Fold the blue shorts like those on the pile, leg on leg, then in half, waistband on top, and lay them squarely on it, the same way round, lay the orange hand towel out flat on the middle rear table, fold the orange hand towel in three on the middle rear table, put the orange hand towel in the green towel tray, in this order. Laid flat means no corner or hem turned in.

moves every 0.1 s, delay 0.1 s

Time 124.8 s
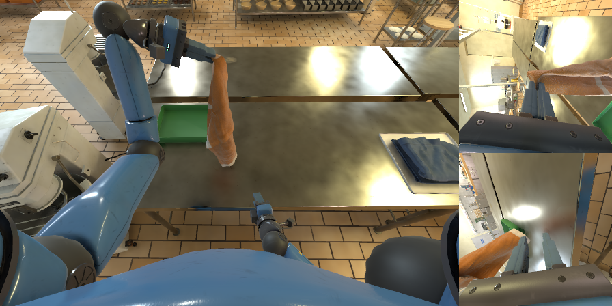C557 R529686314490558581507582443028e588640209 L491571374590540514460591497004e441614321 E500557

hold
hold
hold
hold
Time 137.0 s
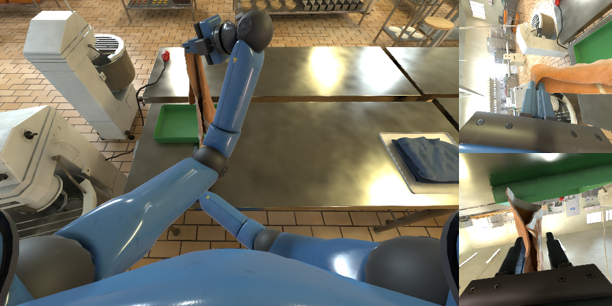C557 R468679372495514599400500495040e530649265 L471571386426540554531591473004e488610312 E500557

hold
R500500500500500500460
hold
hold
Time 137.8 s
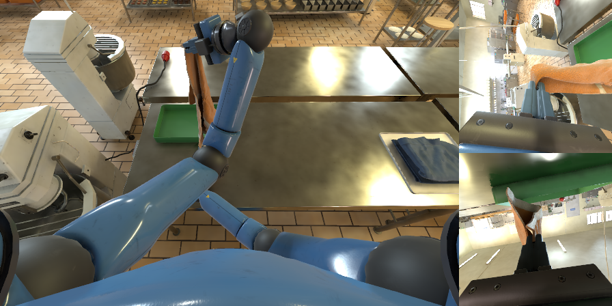C557 R468679372495514599400500495003e530648265 L471571386426540554531591473004e488610312 E500557

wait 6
R507496500500499498500 L498497500501501498500
R515492501499498496500 L497495501502502496500
R519489501498498496500 L496495501503502494500
R520488502499498496500 L496495501503502493500
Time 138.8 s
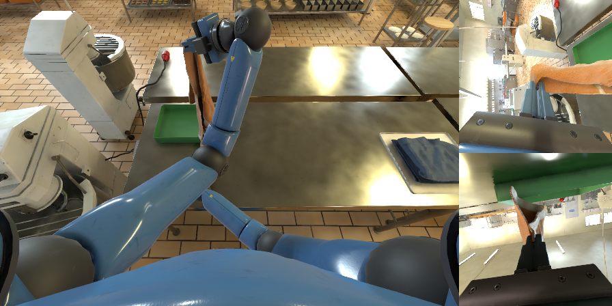C557 R472677372494515599400503494003e534650263 L470571387428542556533591474004e487609312 E500557

R520488503499498495500 L495494502503503493500
R521487504498497494500 L495495503503503493500
R523486504498497494500 L494496504504503493500
R525486504498497494500 L493496504504503492500
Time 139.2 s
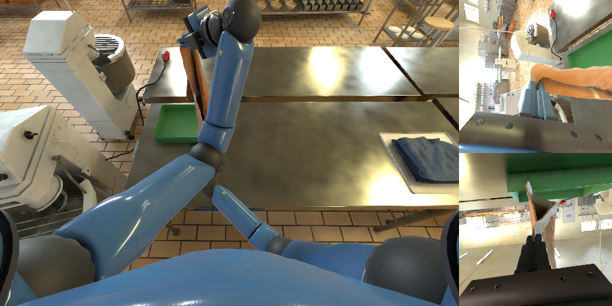C557 R480672374492519598401510490003e541652259 L468568388435546560541588476004e485608314 E500557

R525485505498497493500 L494497505504503491500
R526485505498497493500 L494498505504503491500
R527486506498496493500 L494500505504504491500
R528486507498496492500 L493501506505504490500
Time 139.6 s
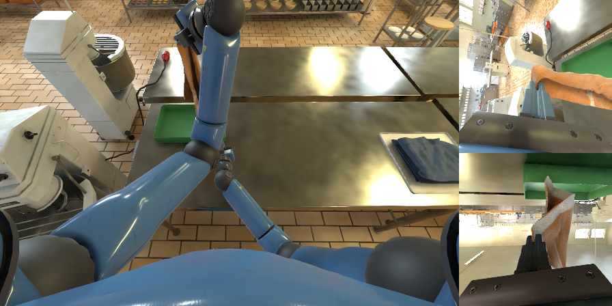C557 R492666376489523597403519484003e546653255 L465567390444550566551584479004e481608317 E500557

R529486507497496492500 L492503507505504490500
R529487508497496491500 L492506508504504490500
R531486510497496490500 L492508508503503490500
R532485511496495489500 L490510509502502490500
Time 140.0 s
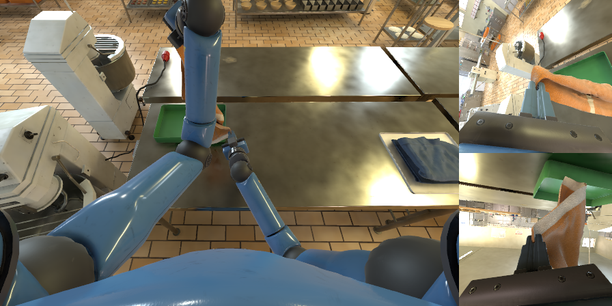C557 R505660379486529595407529477003e550654253 L462569393456553573561577481004e475610318 E500557

R533483513496494486500 L489513510499501490500
R534482515495493484500 L489515510497500490500
R534480516495492483500 L489517510496499490500
R533478517495492483500 L489519510496498490500
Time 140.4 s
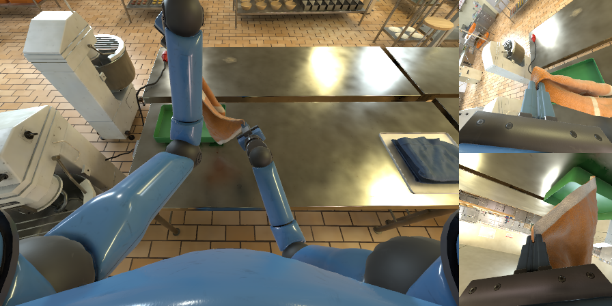C557 R519653385484538591417545467003e551653258 L458574398466559573572567480004e468611320 E500557

R531477518495493484500 L490520510496498490500
R528477517495493484500 L492521510496499490500
R525478516495493484500 L494520510497499490500
R522480516495493484500 L495519509497499491500
